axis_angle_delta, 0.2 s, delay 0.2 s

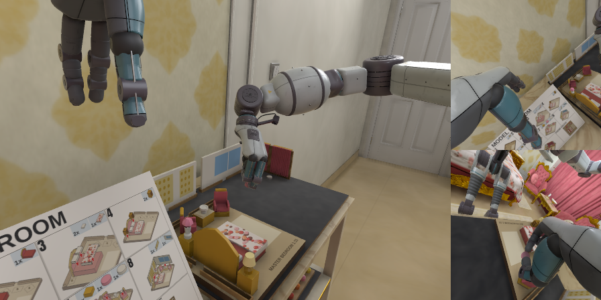R 627 30 925, 3 16 -99, -83 55 6, 6, tips 24 38 134, 27 73 136, 9 55 82. L 464 452 1228, 0 0 -100, -100 0 0, 119, tips 22 14 152, 30 -130 154, 6 -130 154. Base. Camera 130 564 1287, 70 -63 -34, -65 -76 5

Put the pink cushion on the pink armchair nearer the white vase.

right position: 1.0 10.1 0.8; rotation: 0.83 -0.56 0.01 2.9; gripper: 0.0; thumb: 0.0 0.4 -0.1; index: 0.1 -0.4 -0.2; middle: 0.0 0.0 0.0
left position: 0.0 0.0 0.0; rotation: -0.76 -0.64 -0.10 0.1
base: 0.0 0.0 0.0
